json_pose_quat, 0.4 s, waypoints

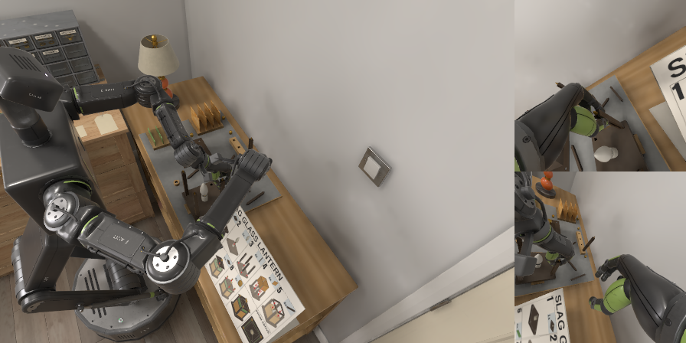R 523 -262 342, 0 1 -100, 65 76 1, 41, tips 15 19 124, 24 75 126, 6 75 125, -10 41 66, -22 39 59. L 487 -134 180, 2 -8 -100, -100 -5 -2, 1, tips 15 -35 124, 16 -57 126, 7 -43 65, -9 -40 58, -21 -38 54. Base. Camera 192 -756 1130, 36 51 -78, 86 -50 8
{"right": {"position": [0.523, -0.262, 0.342], "rotation": [0.003, -0.345, -0.939, -0.004], "gripper": 0.041, "thumb": [0.015, 0.019, 0.124], "index": [0.024, 0.075, 0.126], "middle": [0.006, 0.075, 0.125], "ring": [-0.010, 0.041, 0.066], "little": [-0.022, 0.039, 0.059]}, "left": {"position": [0.487, -0.134, 0.180], "rotation": [0.023, 0.724, -0.689, 0.037], "gripper": 0.001, "thumb": [0.015, -0.035, 0.124], "index": [0.016, -0.057, 0.126], "middle": [0.007, -0.043, 0.065], "ring": [-0.009, -0.040, 0.058], "little": [-0.021, -0.038, 0.054]}, "base": [0.000, 0.000, 0.000]}

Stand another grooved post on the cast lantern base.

{"right": {"position": [0.523, -0.262, 0.343], "thumb": [0.014, 0.019, 0.124], "little": [-0.021, 0.039, 0.058]}, "left": {"position": [0.487, -0.134, 0.173], "gripper": 0.000, "thumb": [0.019, -0.061, 0.113], "index": [0.021, -0.031, 0.113], "ring": [-0.010, -0.040, 0.058], "little": [-0.020, -0.038, 0.054]}}
